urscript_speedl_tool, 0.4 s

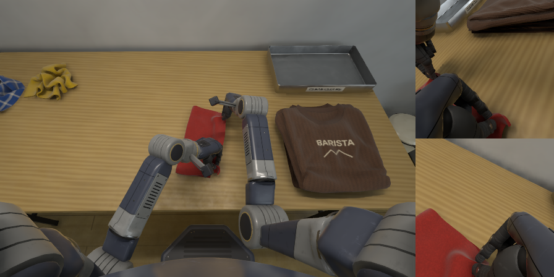R 64 642 476, -25 97 4, 5 -3 100, 0, tips 16 31 124, 18 46 124, 7 45 63, -10 41 57, -21 41 52. L 25 641 266, 18 97 -16, -67 1 -74, 0, tips 17 -38 124, 16 -54 126, 6 -45 63, -10 -43 56, -22 -41 51. Base. Head 0 60. Camera 1483, 0 87 50, 100 0 0

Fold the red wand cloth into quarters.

speedl(in_tool([0.008, 0.000, -0.007, 0.00, 0.00, 0.00]), a=5) # right
rq_move(255) # right
set_thumb([0.000, 0.000, 0.000]) # right
set_index([0.000, 0.000, 0.000]) # right
set_middle([0.000, 0.000, 0.000]) # right
set_ring([0.001, 0.006, -0.004]) # right
set_little([-0.001, 0.002, -0.002]) # right
speedl(in_tool([-0.002, 0.003, -0.010, 0.00, 0.00, 0.00]), a=5) # left
rq_move(255) # left
set_thumb([0.000, 0.000, 0.000]) # left
set_index([0.000, 0.000, 0.000]) # left
set_middle([0.000, 0.000, 0.000]) # left
set_ring([0.000, 0.000, 0.000]) # left
set_little([0.000, 0.000, 0.000]) # left
set_base([0.000, 0.000, 0.000])
set_head([0.00, 0.00])
